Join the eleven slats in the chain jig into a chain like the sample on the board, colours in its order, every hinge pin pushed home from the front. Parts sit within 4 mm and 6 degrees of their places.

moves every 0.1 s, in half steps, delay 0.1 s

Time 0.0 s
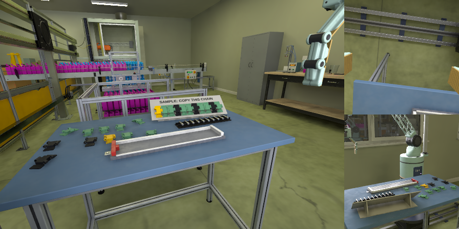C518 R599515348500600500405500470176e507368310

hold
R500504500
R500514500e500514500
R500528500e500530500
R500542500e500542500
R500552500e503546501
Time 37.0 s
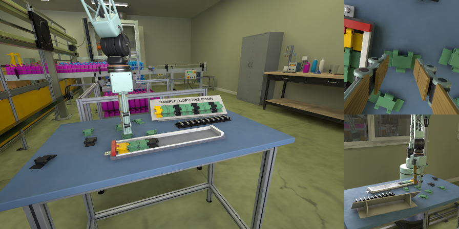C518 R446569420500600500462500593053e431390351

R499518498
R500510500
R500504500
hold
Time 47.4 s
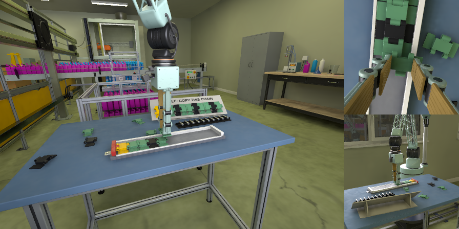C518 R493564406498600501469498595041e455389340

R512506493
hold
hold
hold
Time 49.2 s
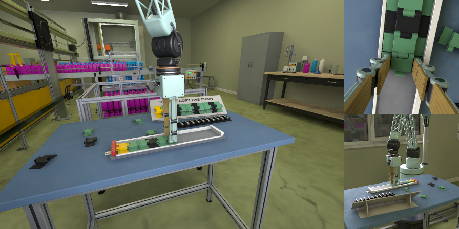C518 R496571403500600500469500595052e459392344

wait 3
R500486500
R499470498
R492458497500496500500
R483460496500488500500
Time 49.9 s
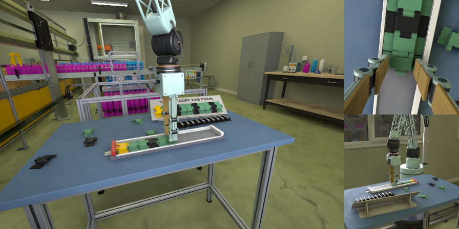C518 R496568403500600500469500595052e458390342

R459474491500470500500
R432490483500450500500
R407500476500434500500
R395500472498426501500
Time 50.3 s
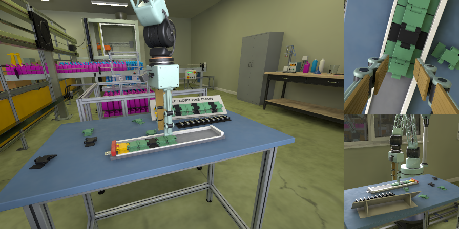C518 R488562401500600500450500587052e451386337

R390498470499422503500
R388500471499420503500
R390500470499420503500
R390500470497420503500
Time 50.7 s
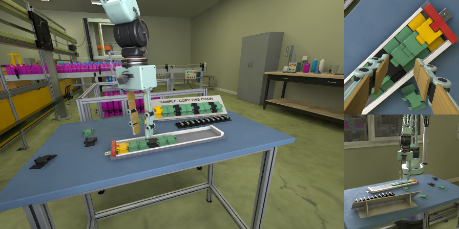C518 R466562395502600501412501548052e439381332

R390498470498420505500
R390500470498420505500
R390500470498422505500
R390500470498422505500
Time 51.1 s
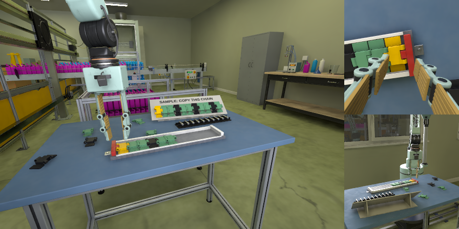C518 R444562389502600501400502491052e427378327

R388500471498420505500
R388500471496420506500
R388502471496420506500
R388502471497420508500
